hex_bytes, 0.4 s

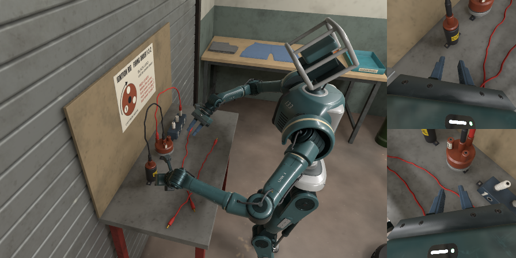R 7 897 1187, -58 73 -36, -66 -17 73, 32. L -118 886 817, -37 70 61, 93 25 28, 32. Base. Camera 1012, 1 60 80, 100 -2 0

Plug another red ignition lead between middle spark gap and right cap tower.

6276CB6F985C51766FB4860086A711722537A51B51800800800
